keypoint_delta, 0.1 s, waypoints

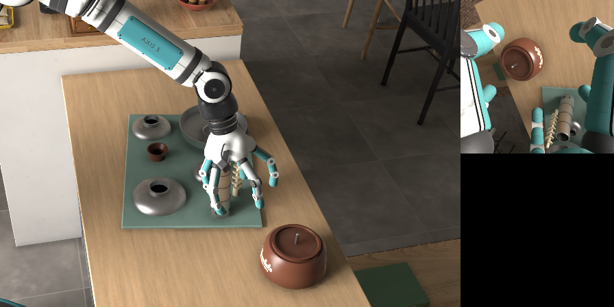R 87 971 1062, 30 93 -20, -49 33 81, 121, tips 0 -69 146, 65 -22 147, 41 55 147, -40 55 146, -65 -22 147. Base. Camera 2039, 4 63 77, 100 -6 0

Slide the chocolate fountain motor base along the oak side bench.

R520509505530498524496500511t500500501i500500500m501501500r499500501l500500500
